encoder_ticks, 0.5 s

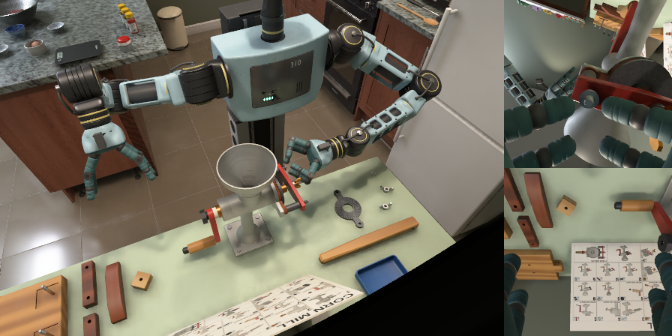R joints 115 122 -73 125 100 -99 -86, 300 -490 292, 50 0 -87, 0 100 0, 112, tips 19 -66 131, 19 66 131, -19 66 131, -19 -66 131. L joints 56 47 -85 125 -19 13 6, 328 -94 187, -2 -100 -1, 95 -1 -31, 18, tips 19 17 109, 19 -17 109, -19 -17 109, -19 17 109. Torso joints 704. Base. Camera 828 -359 832, -62 21 -76, 38 92 -5
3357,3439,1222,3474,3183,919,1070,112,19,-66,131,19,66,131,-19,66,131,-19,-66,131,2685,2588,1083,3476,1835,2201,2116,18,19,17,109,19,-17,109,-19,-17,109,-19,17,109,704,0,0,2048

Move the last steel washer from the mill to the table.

3357,3439,1222,3474,3183,919,1070,112,19,-66,131,19,66,131,-19,66,131,-19,-66,131,2684,2574,1081,3471,1834,2190,2116,0,19,7,109,19,-7,109,-19,-7,109,-19,7,109,704,0,0,2048
